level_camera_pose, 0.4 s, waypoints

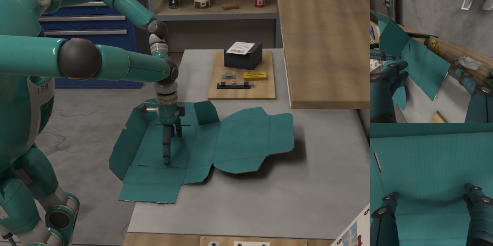R -84 786 1275, 1 100 0, 15 -1 99, 126, tips 0 -76 145, 12 74 147, -12 73 146. L -114 763 1568, 7 75 -66, -8 67 74, 95, tips 0 57 146, 12 -55 147, -12 -55 147. Base. Camera 1602, -3 49 87, 100 6 0
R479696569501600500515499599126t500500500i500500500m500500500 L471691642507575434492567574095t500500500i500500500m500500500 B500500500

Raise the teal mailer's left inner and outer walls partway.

R478701568500600501514499599117t500517505i500491503m500494502 L471698637506575434492567574095
